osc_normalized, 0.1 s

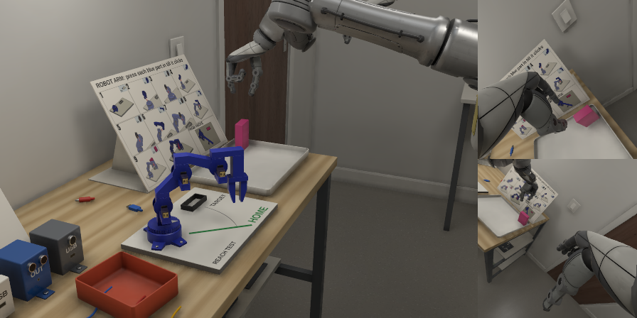R 498 -361 302, 0 0 -100, 96 29 0, 104, tips 9 -10 133, 25 112 135, 6 113 135, -11 113 131. L 745 -4 191, 2 6 -100, -100 -10 -2, 24, tips 14 -23 134, 16 -79 135, 7 -47 80, -11 -43 71. Camera 52 1268 545, 45 -81 -36, -87 -48 0

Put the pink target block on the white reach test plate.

[-0.003, 0.001, 0.002, 0.000, 0.000, 0.000, -1.00, 0.000, 0.000, 0.000, 0.000, 0.000, 0.000, 0.000, 0.000, 0.000, 0.000, 0.000, 0.000, 0.033, -0.064, -0.077, -0.044, 0.008, 0.077, 0.54, 0.000, 0.000, 0.000, 0.000, 0.000, 0.000, 0.000, 0.000, 0.000, 0.000, 0.000, 0.000]
